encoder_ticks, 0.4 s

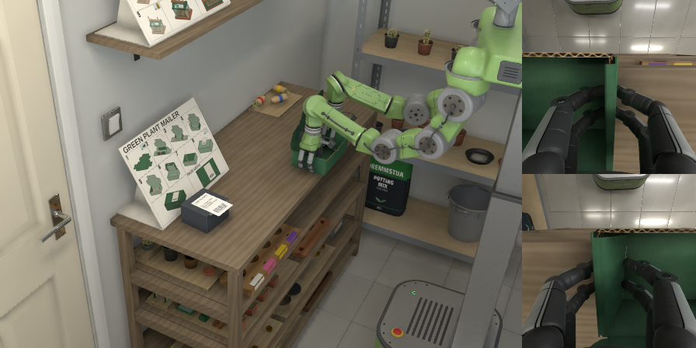R joints -10 15 35 58 129 135 50, 575 -114 28, 2 0 -100, 1 100 0, 33, tips 19 -21 147, 18 28 147, -18 27 147, -18 -22 147. L joints -13 19 29 56 132 131 52, 586 87 17, 2 1 -100, 6 100 1, 7, tips 19 11 145, 18 -12 144, -18 -11 145, -18 11 145. Torso joints 743. Base. Camera -120 1999 1306, 36 -76 -55, -90 -44 2
1938,2214,2442,2710,3520,3586,2616,33,19,-21,147,18,28,147,-18,27,147,-18,-22,147,1901,2270,2381,2686,3545,3534,2639,7,19,11,145,18,-12,144,-18,-11,145,-18,11,145,743,0,0,2048

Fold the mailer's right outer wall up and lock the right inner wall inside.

1940,2211,2449,2710,3514,3593,2609,0,19,2,137,18,-6,133,-18,-7,133,-18,11,131,1901,2269,2382,2687,3545,3533,2640,5,19,10,145,18,-11,144,-18,-7,143,-18,7,143,743,0,0,2048
